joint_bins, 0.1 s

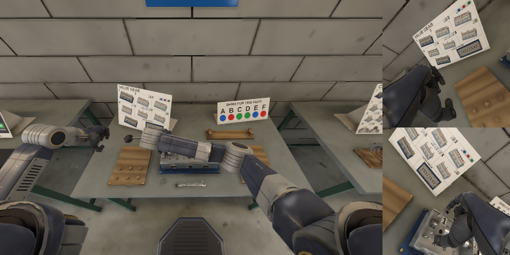R joints -17 58 -68 71 16 -89 77, 483 156 180, 0 0 -100, 100 1 0, 43, tips 15 6 125, 15 84 125, 6 45 63, -10 42 56, -22 42 51. L joints 93 63 -81 106 60 -68 10, 447 403 242, 0 0 -100, -100 -1 0, 20, tips 17 -22 106, 17 -72 108, 6 -43 74, -10 -40 66, -22 -39 60. Torso joints 684. Base. Head 0 49. Camera 112 3 742, 66 0 -75, 0 -100 0

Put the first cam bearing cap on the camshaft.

128 127 128 127 127 129 128 75 128 128 128 128 128 128 128 128 128 128 128 128 128 128 128 128 128 128 128 128 128 128 55 128 128 128 128 128 128 128 128 128 128 128 128 128 128 128 128 128 128 128 128 128
